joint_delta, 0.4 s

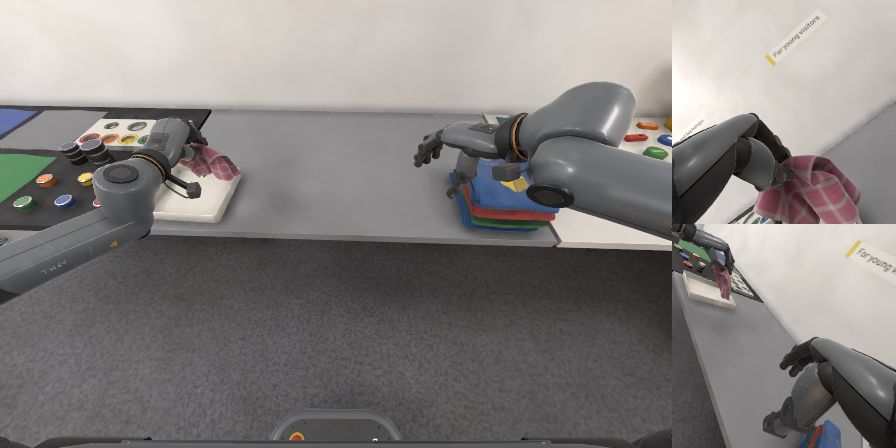R joints 27 94 -24 138 70 -43 35, 524 -191 965, 19 11 -98, 84 50 22, 67, tips 16 5 124, 27 89 125, 6 89 125, -16 89 121. L joints 17 80 -36 110 -28 -29 108, 654 309 942, 73 -3 -69, -68 4 -73, 0, tips 15 -38 124, 24 -52 125, 6 -53 126, -13 -48 121. Torso joints 543. Base. Head 0 50. Camera 127 0 1294, 64 0 -77, 0 -100 0

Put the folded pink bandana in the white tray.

R478520513512472510539499t500500500i500500500m500500500r500499500 L471496541427453586550500t507463481i498525488m500513493r500500500 B500500500 E500500
